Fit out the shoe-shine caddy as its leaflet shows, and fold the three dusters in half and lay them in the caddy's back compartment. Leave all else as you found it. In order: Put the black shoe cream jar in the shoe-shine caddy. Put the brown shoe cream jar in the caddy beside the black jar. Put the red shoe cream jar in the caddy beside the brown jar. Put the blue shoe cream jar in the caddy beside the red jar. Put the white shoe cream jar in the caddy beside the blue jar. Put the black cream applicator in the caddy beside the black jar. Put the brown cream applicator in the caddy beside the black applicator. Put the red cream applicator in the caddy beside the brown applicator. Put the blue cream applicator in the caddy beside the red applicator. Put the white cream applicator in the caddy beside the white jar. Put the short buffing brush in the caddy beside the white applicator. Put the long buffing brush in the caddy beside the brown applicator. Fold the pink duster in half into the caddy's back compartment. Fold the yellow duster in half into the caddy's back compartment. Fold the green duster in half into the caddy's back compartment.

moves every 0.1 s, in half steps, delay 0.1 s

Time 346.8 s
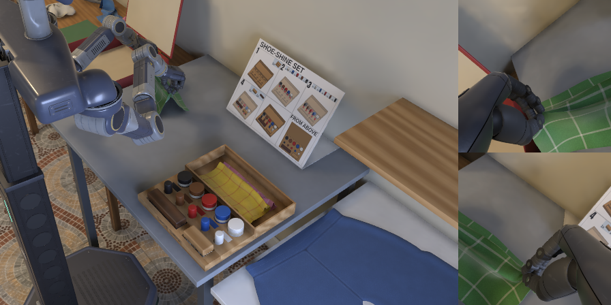C542 R460796663499600506581497558000t517536624i524543623m507545625r490543556l478542551e447764568 L434797704505600497420502440000t518456621i523442625m507445624r489457556l478458551e361778640

R501468494 L499468494
R501468494 L499468492
R499468494500498500500 L501468492
R499470492 L501468492500498500500e498488518
R501470492 L499468492
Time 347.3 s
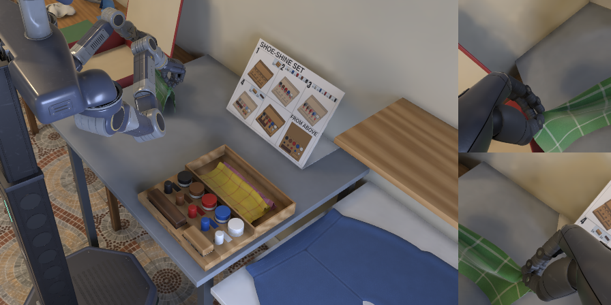C542 R460789663499600506581497558000t517536624i524543623m507545625r490543556l478542551e448763569 L434790703505600497420502440000t518456621i523442625m507445624r489457556l478458551e361776643

R501468492 L499468492
R501468492500498500500 L501470490
R501470492 L501472490
R501474492 L499474490500498500500
R501478492 L499476492
